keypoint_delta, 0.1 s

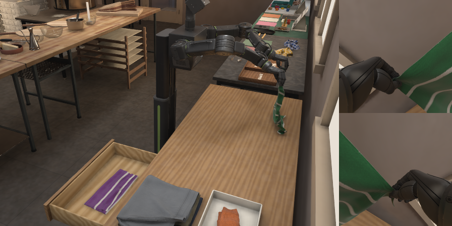R 645 690 1560, 25 86 -44, 78 -45 -43, 0, tips 14 35 106, 19 43 106, 4 40 104, -11 38 102, -23 40 92. L 740 690 1780, 41 90 -17, -82 44 35, 0, tips 13 -32 103, 18 -39 105, 4 -35 104, -10 -39 103, -24 -40 91. Base. Camera 1836, 1 49 87, 100 -1 0

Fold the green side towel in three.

R485516506493504503500500499t504536480i496479490m500493496r500500500l500500500 L485517507497502501497502501t503475487i496518490m501506496r500500500l500500500 B500500500
